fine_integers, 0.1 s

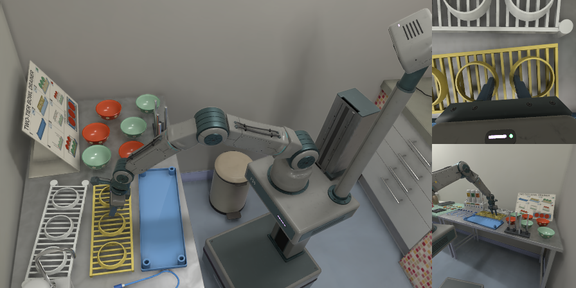R 698 -219 837, 26 -8 -96, -30 -95 0, 43. Base. Camera 839 585 2047, -40 -56 -72, -87 47 11
69785,-21860,83657,30346,-4687,4232,4295,0,0,0

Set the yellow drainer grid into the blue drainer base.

69795,-21861,84243,30349,-4686,4220,3297,7,0,-4
